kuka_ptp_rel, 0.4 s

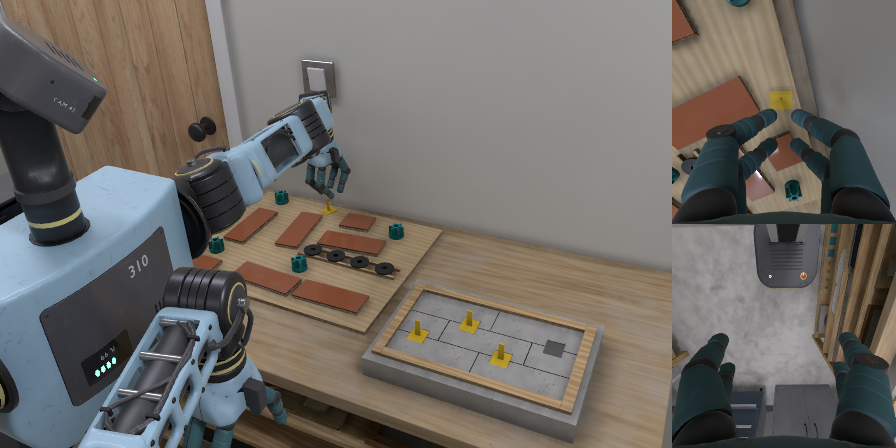R joints 91 24 -80 128 98 -98 15, 284 -20 212, 0 0 -100, 0 100 0, 112, tips 19 -66 131, 19 66 131, -19 66 131, -19 -66 131. L joints 107 86 100 38 -107 -71 129, -55 804 81, 4 10 -99, 33 94 11, 14, tips 19 15 131, 19 -15 131, -19 -15 131, -19 15 131. Torso joints 748. Base. Camera 676 -406 832, -44 73 -52, 88 47 -7

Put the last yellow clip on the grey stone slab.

L: PTP_REL {A1 4.72, A2 3.78, A3 7.82, A4 -4.33, A5 -12.09, A6 5.59, A7 2.93}
L: GRIP(13.7)
